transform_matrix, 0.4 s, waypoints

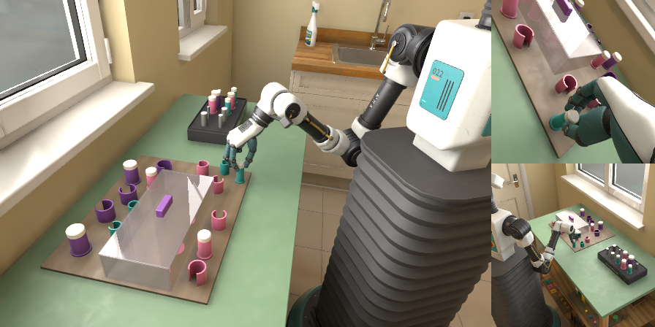R 445 -242 67, 0 1 -100, 99 13 0, 16, tips 15 32 124, 24 63 125, 6 64 125, -10 40 64, -21 39 59. Base. Camera 673 548 616, -24 -80 -55, -96 26 5
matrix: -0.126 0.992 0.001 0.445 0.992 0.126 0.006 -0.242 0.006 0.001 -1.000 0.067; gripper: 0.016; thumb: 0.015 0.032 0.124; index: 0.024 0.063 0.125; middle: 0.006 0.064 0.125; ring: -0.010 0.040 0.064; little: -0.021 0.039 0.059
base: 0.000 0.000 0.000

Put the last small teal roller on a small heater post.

matrix: -0.125 0.992 0.000 0.447 0.992 0.125 -0.002 -0.248 -0.002 0.000 -1.000 0.089; gripper: 0.001; thumb: 0.016 0.042 0.121; index: 0.023 0.057 0.124; middle: 0.006 0.058 0.123; ring: -0.010 0.040 0.060; little: -0.021 0.039 0.056
base: 0.000 0.000 -0.001
